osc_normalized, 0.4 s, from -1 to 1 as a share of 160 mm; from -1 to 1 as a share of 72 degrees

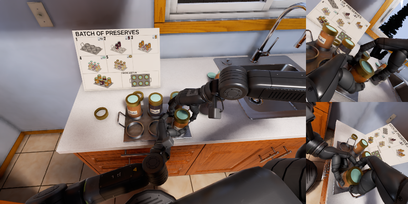R 323 -245 110, 0 0 -100, 73 69 0, 60, tips 15 9 125, 23 84 126, 5 84 125, -10 42 56, -22 41 51. L 322 -239 69, 23 -93 -28, -97 -24 0, 59, tips 15 -10 124, 24 -85 125, 6 -84 126, -10 -43 56, -22 -42 51. Base. Head -20 50. Camera 63 -29 565, 61 -22 -76, -34 -94 0

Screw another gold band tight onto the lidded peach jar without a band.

[0.000, -0.004, 0.000, -0.006, 0.002, 0.426, -0.62, 0.001, -0.046, 0.000, 0.001, 0.049, 0.001, 0.006, 0.061, 0.001, 0.008, -0.021, 0.030, 0.003, -0.012, 0.040, 0.000, 0.000, 0.000, 0.000, 0.000, 0.000, 0.08, 0.000, 0.000, 0.000, 0.000, 0.000, 0.000, 0.000, 0.000, 0.000, 0.000, 0.000, 0.000, 0.000, 0.000, 0.000, 0.000, 0.000, 0.000, 0.000, 0.000]
